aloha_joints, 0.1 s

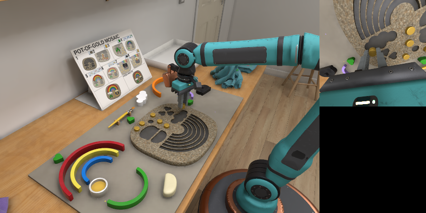R joints -21 -18 122 0 75 20, 439 144 83, 0 0 -100, -1 100 0, 21. Camera -124 783 645, 61 -55 -57, -65 -76 2
[-0.366, -0.311, 2.134, -0.002, 1.317, 0.355, 0.19]

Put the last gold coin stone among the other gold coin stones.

[-0.489, -0.230, 2.073, 0.009, 1.294, 0.477, 0.00]
